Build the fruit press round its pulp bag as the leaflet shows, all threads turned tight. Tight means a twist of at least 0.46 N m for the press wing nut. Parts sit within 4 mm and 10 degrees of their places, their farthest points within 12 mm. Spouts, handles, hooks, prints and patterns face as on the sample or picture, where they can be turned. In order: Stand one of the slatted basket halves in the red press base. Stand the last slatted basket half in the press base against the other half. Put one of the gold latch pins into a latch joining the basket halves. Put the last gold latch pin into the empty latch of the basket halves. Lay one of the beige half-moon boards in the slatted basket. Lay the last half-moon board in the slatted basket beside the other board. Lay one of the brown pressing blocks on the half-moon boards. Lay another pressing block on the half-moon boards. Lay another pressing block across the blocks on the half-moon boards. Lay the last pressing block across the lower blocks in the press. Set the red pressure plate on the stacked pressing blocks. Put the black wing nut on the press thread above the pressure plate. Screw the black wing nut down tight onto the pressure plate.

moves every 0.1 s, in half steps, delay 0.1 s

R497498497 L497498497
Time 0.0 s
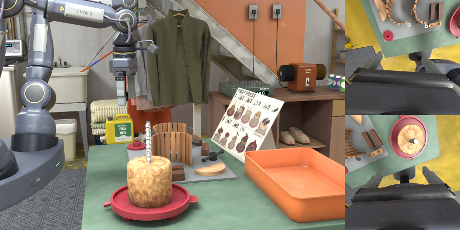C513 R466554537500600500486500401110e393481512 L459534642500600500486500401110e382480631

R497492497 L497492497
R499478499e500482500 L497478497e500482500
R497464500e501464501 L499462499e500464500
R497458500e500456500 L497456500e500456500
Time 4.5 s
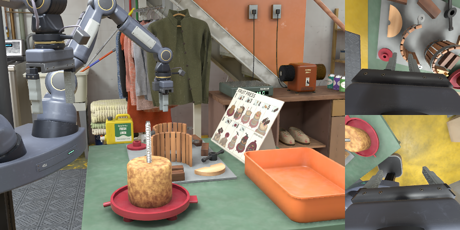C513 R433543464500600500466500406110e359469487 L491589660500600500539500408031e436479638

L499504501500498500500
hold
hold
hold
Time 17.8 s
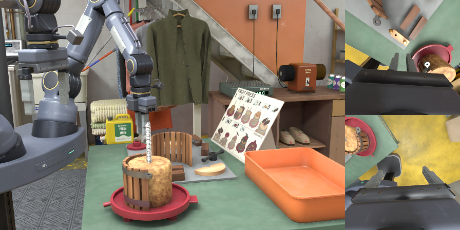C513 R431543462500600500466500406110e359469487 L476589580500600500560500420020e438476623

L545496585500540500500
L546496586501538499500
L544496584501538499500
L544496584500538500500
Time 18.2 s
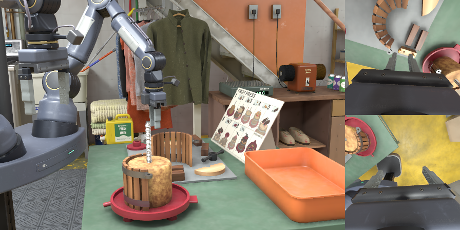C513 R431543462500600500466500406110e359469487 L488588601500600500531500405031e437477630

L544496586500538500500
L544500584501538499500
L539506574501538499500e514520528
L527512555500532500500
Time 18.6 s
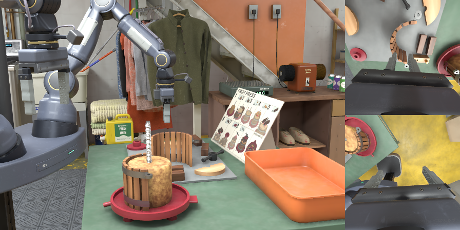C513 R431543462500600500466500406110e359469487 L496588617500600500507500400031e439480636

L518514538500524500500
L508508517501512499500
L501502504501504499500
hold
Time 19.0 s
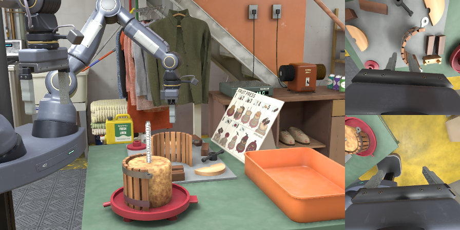C513 R432543462500600500466500406110e359469487 L500590624500600500492500400031e441482638

hold
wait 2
L496498499
hold
hold
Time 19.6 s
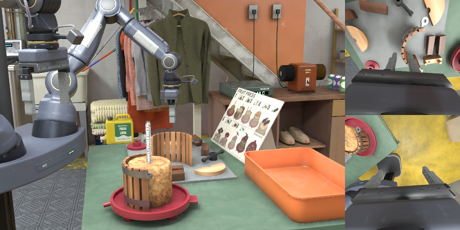C513 R432543462500600500466500406110e359469487 L500590623501600500492500400031e441482638

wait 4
L500512500
L500528500
L497540500
L497544500
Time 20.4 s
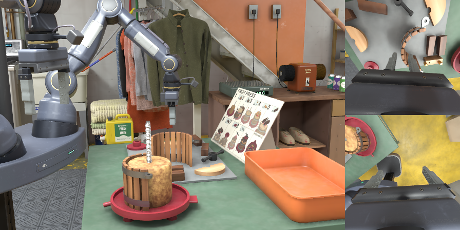C513 R432543462500600500466500406110e359469487 L500595623500600500492500400031e444484638

L497534500500500500500
L499522501
L499510501
hold
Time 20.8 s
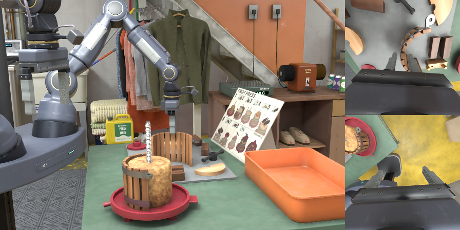C513 R432543462500600500466500406110e359469487 L500602623500600500492500400031e447487638

hold
L497498500500500500469
hold
hold
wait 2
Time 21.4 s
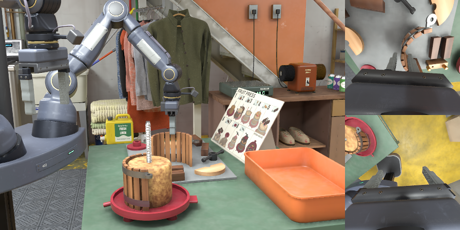C513 R432543462500600500466500406110e359469487 L500602623500600500492500400014e447487638

hold
hold
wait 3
L500478500
L500458500
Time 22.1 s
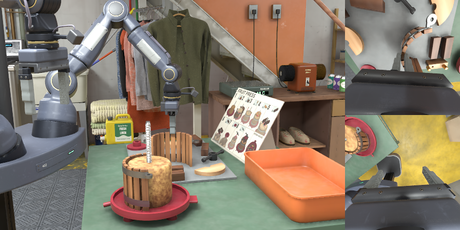C513 R432543462500600500466500406110e359469487 L500600624500600500492500400009e446486638

L499448499500506500500
L497444497500512500500
L499430493500522500500
L503418486500530500500
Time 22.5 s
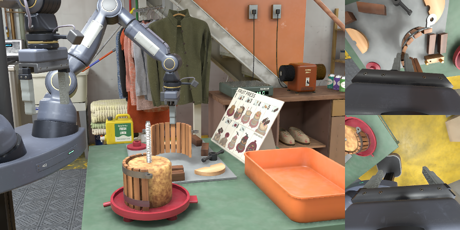C513 R432543462500600500466500406110e359469487 L500585623500600501479501402009e440482638

L506420472499534499500
L509434458499536499500
L512454441500536500500
L516472425500536500500
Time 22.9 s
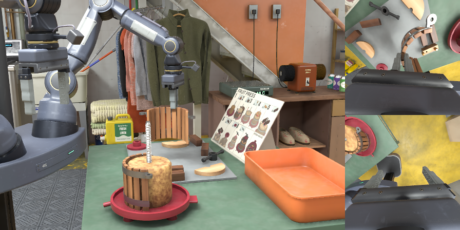C513 R431543462500600500466500406110e359469487 L502574614500600500457500410009e436479636

L520492412500536500500
L522504402500536500500
L523512395500536500500
L523514395497534500500e561534468
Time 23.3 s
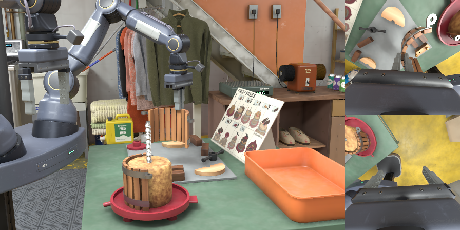C513 R432543462500600500466500406110e359469487 L507574593500600501434501425009e446483630

L523516395497534500500
L523516395499534499500
L523514395500534500500
L522514397500534500500
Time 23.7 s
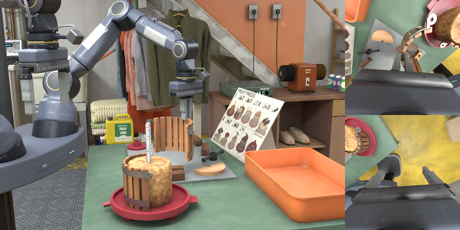C513 R432543462500600500466500406110e358469487 L513578570500600500416500445009e459491619

L520514398499534499500
L517514393499536499500
L510512397500536500500
L499510397500536500500
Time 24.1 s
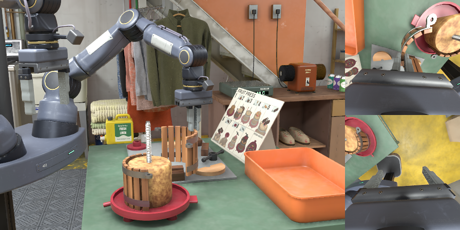C513 R432543462500600500466500406110e358469487 L517582544500600501404500473009e468500604

L481508398499536499500
L464508404497538500500e509528441
L455516423499536501500e506524455
L456530442500534500500e506522463
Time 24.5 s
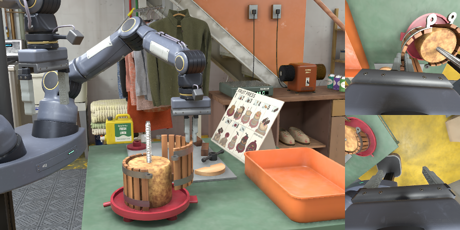C513 R431543462500600500466500406110e358469487 L510586525500600500400500500009e470506590

L469536466500526500500
L484536484499518501500
L496520499499510501500
hold
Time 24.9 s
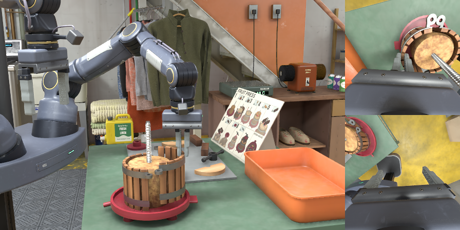C513 R431543462500600500466500406110e358469487 L507592521500600500401500512009e471510587

hold
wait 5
L499496504
hold
hold
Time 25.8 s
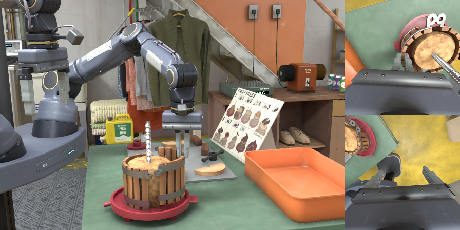C513 R431543462500600500466500406110e358469487 L507592522500600500401500512009e471510588

L499498501
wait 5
L499510501
L499522501
L493520501500500497500
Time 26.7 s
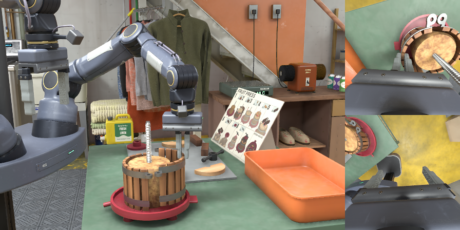C513 R431543462500600500466500406110e358469487 L507595521500600500401500512009e472511587

L486510503
L476502501
L473500501
L476500501
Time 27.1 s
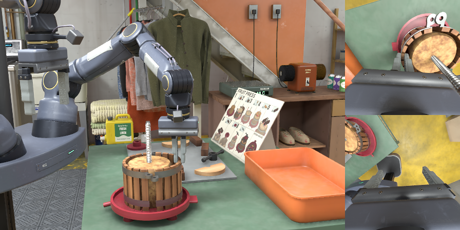C513 R431543462500600500466500406110e358469487 L503596521501600500401501512009e471509588

L482498501500500503500
L487498501
L496498501500500500511
hold
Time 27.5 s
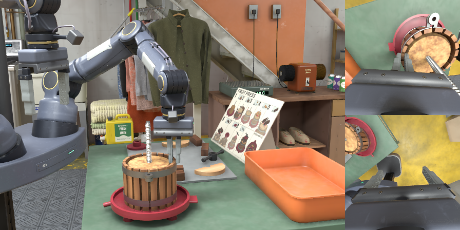C513 R431543462500600500466500406110e358469487 L501596521500600500401500512009e471508588

L499498501
hold
hold
hold
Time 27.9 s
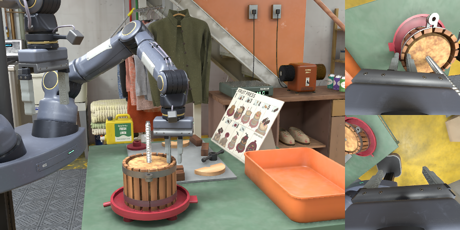C513 R431543462500600500466500406110e358469487 L501596521500600500401500512020e470508588

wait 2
L499478501500498500500
L500458506
L507444516500498500500
L514442528500496500500
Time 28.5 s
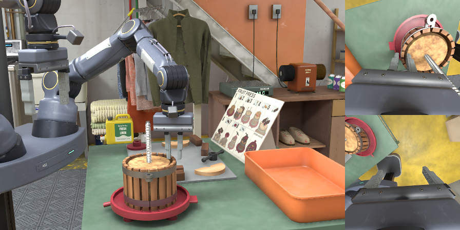C513 R431543462500600500466500406110e358469487 L501590522500600500401500511020e469505590

L521458547500494500500
L520486565500494500500
L501512578500494500500
L479524586500494500513
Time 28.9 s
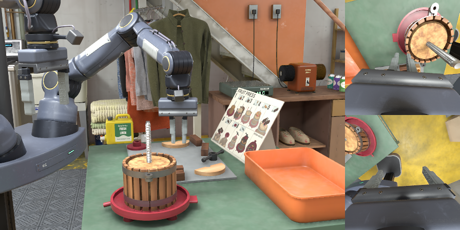C513 R431543462500600500466500406110e359469487 L505584533500600500400500507020e467500600

L460530585500494500500e486478568
L449532582500494500500
L445534578500494500500
L442534575500494500500
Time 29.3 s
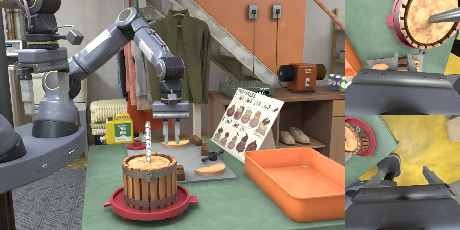C513 R431543462500600500466500406110e358469487 L496591551501600500400501503033e463494613

L442536575500494500500
L442538575500494500500
L446538568501496501500
L453536558501496501500
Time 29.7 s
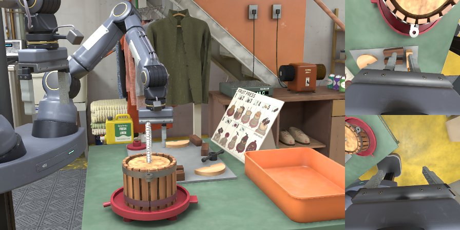C513 R431543462500600500466500406110e359469487 L484600567501600500400501498033e457490621

L466532542500496500500
L479526524
L491514511500498500500
L497504503
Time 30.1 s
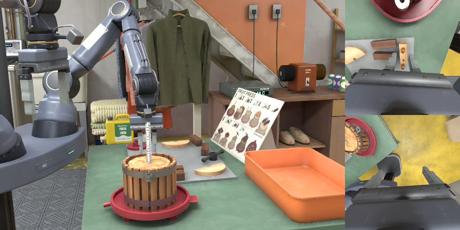C513 R431543462500600500466500406110e359469487 L477606575501600500400501496033e457489623

hold
hold
hold
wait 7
L499514499
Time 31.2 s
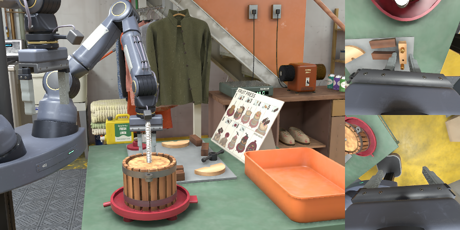C513 R431543462500600500466500406110e359469487 L478607575501600500400501495033e457489623

L497530500
L499540501501500501500
L499542501
L499536501
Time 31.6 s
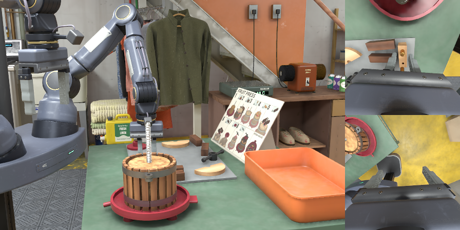C513 R432543462500600500466500406110e359469487 L477615575500600501400500495033e462494620

L497524500
L499510501
hold
hold
